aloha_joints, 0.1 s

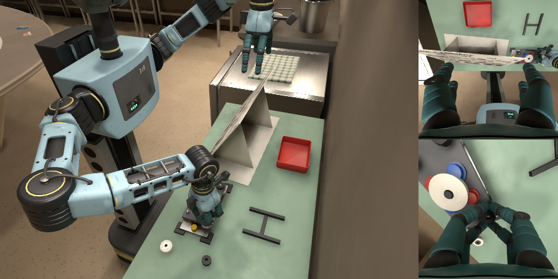R joints 96 58 -105 111 90 -80 78, 447 -238 62, 0 0 -100, 90 -43 0, 0, tips 19 -5 132, 19 8 131, -19 6 131, -19 -8 132. L joints 126 14 -91 57 -63 115 -41, 491 88 402, 0 0 -100, 0 -100 0, 112, tips 19 66 131, 19 -66 131, -19 -66 131, -19 66 131. Torso joints 656. Base. Camera 637 -611 729, -30 68 -67, 93 37 -5
[2.203, 0.246, -1.590, 0.997, -1.102, 2.003, -0.721, 1.00, 0.019, 0.066, 0.131, 0.019, -0.066, 0.131, -0.019, -0.066, 0.131, -0.019, 0.066, 0.131, 1.680, 1.019, -1.825, 1.933, 1.562, -1.399, 1.353, 0.00, 0.019, -0.005, 0.132, 0.019, 0.008, 0.131, -0.019, 0.006, 0.131, -0.019, -0.008, 0.132, 0.656, 0.000, 0.000, 0.000]

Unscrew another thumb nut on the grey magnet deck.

[2.203, 0.245, -1.589, 0.995, -1.102, 2.004, -0.722, 1.00, 0.019, 0.066, 0.131, 0.019, -0.066, 0.131, -0.019, -0.066, 0.131, -0.019, 0.066, 0.131, 1.684, 1.021, -1.831, 1.934, 1.565, -1.395, 0.619, 0.00, 0.019, 0.008, 0.125, 0.019, -0.012, 0.121, -0.019, -0.012, 0.121, -0.019, 0.012, 0.121, 0.655, 0.000, 0.000, 0.000]
